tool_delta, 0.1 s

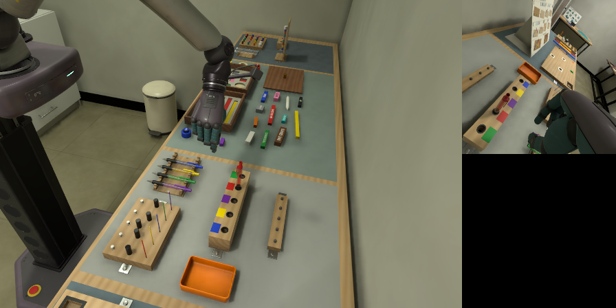R -15 488 618, 3 100 -3, -19 -2 -98, 8, tips 15 31 124, 16 63 126, 6 44 74, -10 41 66, -22 39 60. Base. Camera 649, 3 64 77, 100 -5 0

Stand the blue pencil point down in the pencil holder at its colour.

R454475523503483506501t500501500i500501500m500500499r500500500l500500500 B500500500
